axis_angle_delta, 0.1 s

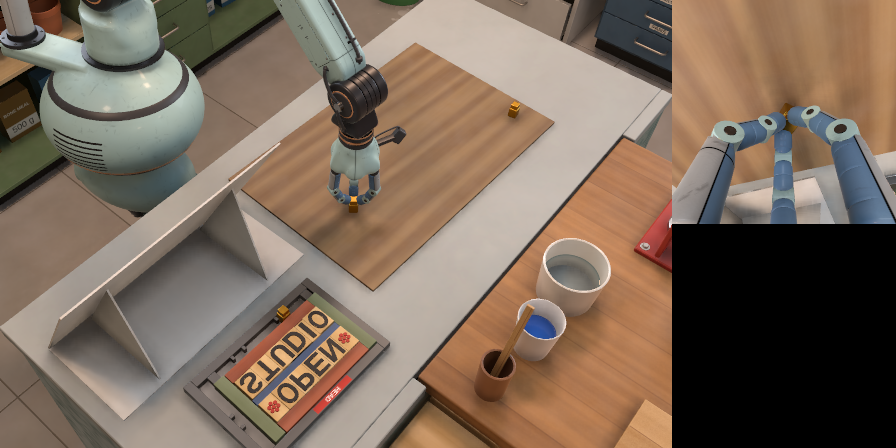R -168 -557 43, 0 0 -100, -93 -36 0, 7, tips 0 -7 146, 13 6 148, -12 6 148. Base. Camera -1023 -862 1116, 57 23 -79, 38 -93 1

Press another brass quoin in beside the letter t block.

position: 0.3 -0.8 2.5; rotation: 0.08 -0.04 -1.00 0.3; gripper: 0.0; thumb: 0.0 0.6 -0.4; index: -1.7 -0.6 -0.9; middle: 1.5 -0.5 -0.8
base: 0.0 0.0 0.0
